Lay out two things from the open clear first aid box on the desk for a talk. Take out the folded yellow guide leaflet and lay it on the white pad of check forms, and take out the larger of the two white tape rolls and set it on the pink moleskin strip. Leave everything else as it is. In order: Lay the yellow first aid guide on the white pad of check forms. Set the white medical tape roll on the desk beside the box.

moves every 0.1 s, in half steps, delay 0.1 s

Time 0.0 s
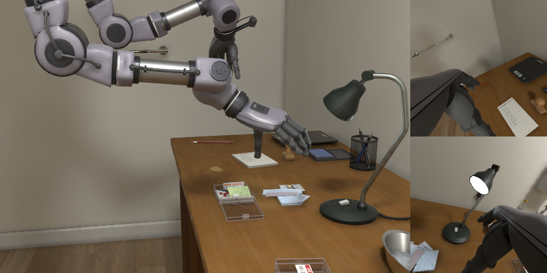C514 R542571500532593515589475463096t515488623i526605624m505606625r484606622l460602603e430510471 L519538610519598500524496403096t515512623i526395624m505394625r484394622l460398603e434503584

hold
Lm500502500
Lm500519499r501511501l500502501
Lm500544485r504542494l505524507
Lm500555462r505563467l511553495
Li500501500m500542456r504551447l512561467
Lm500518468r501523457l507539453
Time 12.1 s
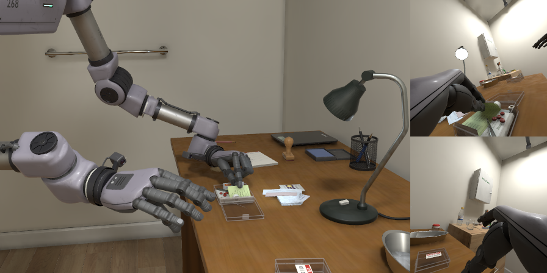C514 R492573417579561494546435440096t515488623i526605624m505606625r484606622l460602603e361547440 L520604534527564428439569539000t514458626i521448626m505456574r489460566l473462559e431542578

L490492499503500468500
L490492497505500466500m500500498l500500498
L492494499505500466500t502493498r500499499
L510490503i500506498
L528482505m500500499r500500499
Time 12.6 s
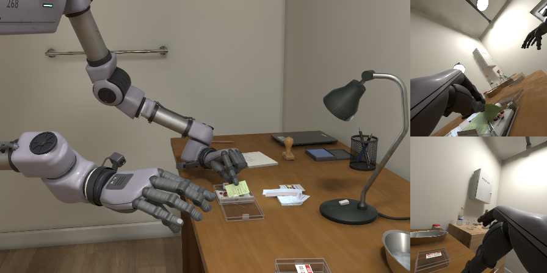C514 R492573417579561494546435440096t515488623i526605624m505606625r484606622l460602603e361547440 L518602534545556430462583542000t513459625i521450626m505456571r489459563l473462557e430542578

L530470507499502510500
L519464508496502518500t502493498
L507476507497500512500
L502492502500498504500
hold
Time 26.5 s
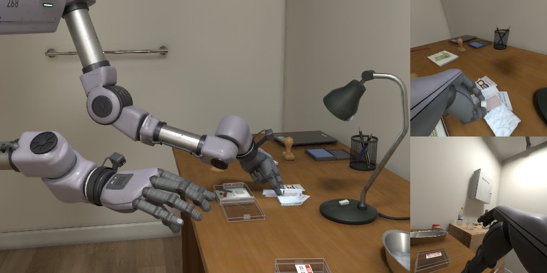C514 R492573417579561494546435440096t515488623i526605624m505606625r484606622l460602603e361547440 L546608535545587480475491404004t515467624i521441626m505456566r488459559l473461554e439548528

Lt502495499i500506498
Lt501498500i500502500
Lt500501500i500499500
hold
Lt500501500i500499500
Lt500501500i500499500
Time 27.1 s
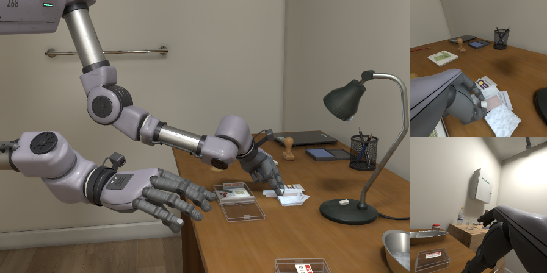C514 R492573417579561494546435440096t515488623i526605624m505606625r484606622l460602603e361547440 L546608535545587480475491404006t515469625i522440626m505456566r488459559l473461554e439548528

Lt500503500i500497500
Lt500506499i501493499m500500502r500501502l500501502
Lt500506499m500500505r500501504l500501503
Lt500503500m500500506r500501505l500501504
Lm500500505r500500504
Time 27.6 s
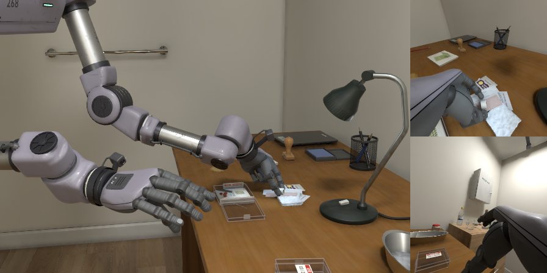C514 R492573417579561494546435440096t515488623i526605624m505606625r484606622l460602603e361547440 L546608535545587480475491404014t515474624i522434626m505456568r489460561l473462556e439548528

Lm500500503r500500503l500500502
L500498500
L498488500m500500501l500500501
L496476502
L492464503498500498500
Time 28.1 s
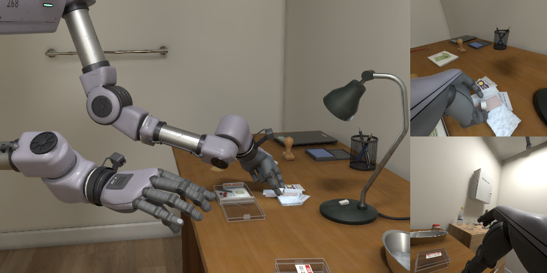C514 R492573417579561494546435440096t515488623i526605624m505606625r484606622l460602603e361547440 L546607535545587480475491404015t515475625i522432626m505456574r489460566l473462559e438548528

L485452507495500493500
L475446512491502487500
L466448517490502479500
L460448522488500475500
L458450522486500473500
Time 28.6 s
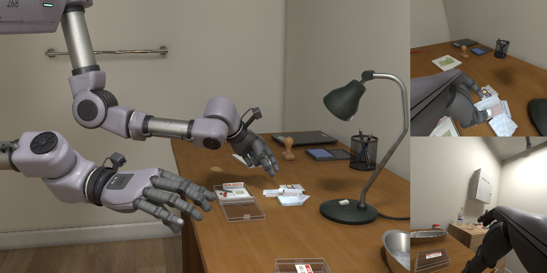C514 R492573417579561494546435440096t515488623i526605624m505606625r484606622l460602603e361547440 L541593538554581475473488404015t515475625i522432626m505456574r489460566l473462559e427551531

L458448522485500470500
L460452522484500472500
L464456521486500475500
L470464517488500479500
L483480509
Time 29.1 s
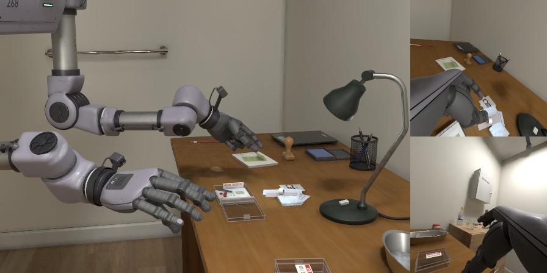C514 R492573417579561494546435440096t515488623i526605624m505606625r484606622l460602603e361547439 L530579544572561465470483406015t515475625i522432626m505456574r489460566l473462559e407552539

L496494502498500496500
hold
L500502500
hold
hold
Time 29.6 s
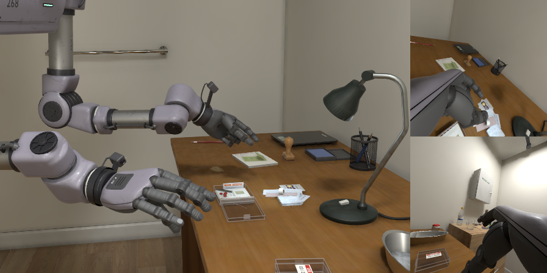C514 R492573417579561494546435440096t515488623i526605624m505606625r484606622l460602603e361547440 L528576545575556464469482407015t515475625i522432626m505456574r489460566l473462559e404552541

hold
hold
hold
hold
hold
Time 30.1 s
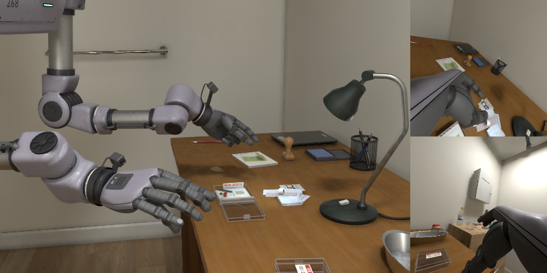C514 R492573417579561494546435440096t515488623i526605624m505606625r484606622l460602603e361547440 L528576545575556464469482407015t515475625i522432626m505456574r489460566l473462559e403552541

hold
hold
hold
hold
hold
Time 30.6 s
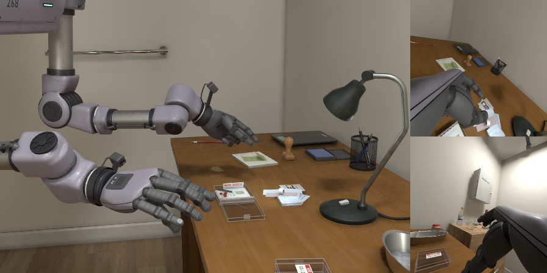C514 R492573417579561494546435440096t515488623i526605624m505606625r484606622l460602603e361547440 L528576545575556464469481407015t515475625i522432626m505456574r489460566l473462559e403552541

done
